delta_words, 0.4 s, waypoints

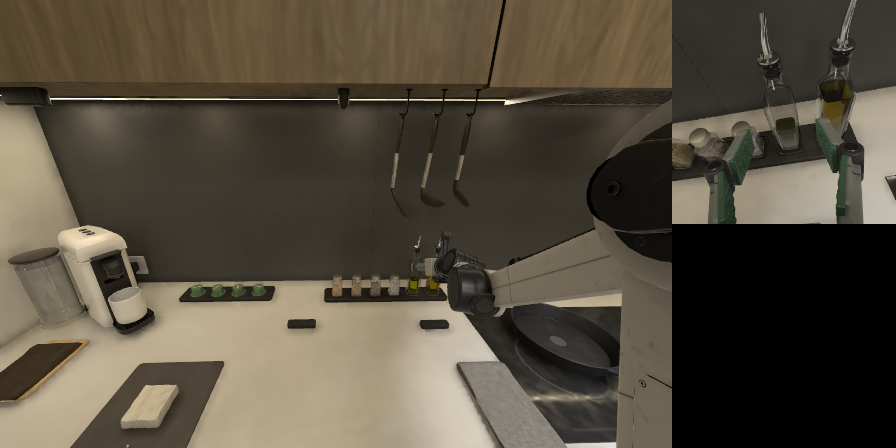R 311 429 737, -1 50 86, 100 0 1, 65. Base. Head 0 20. Camera 1514, 0 34 94, 100 0 0

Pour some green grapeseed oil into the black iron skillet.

R left 5 down 48 away 59 open 1
